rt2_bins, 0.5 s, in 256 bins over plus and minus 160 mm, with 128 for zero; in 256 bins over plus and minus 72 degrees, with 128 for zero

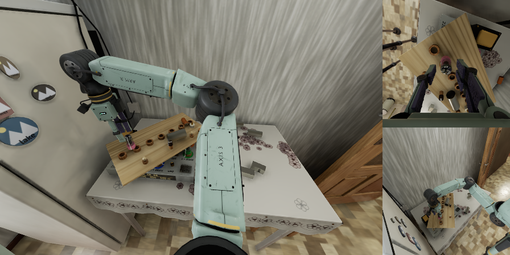R 501 410 241, 7 -5 -100, 86 50 4, 46. Base. Head 20 38. Camera 237 30 564, 74 27 -62, 34 -94 0

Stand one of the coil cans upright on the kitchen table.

0 129 122 166 133 134 127 158 128 128 128 128 128
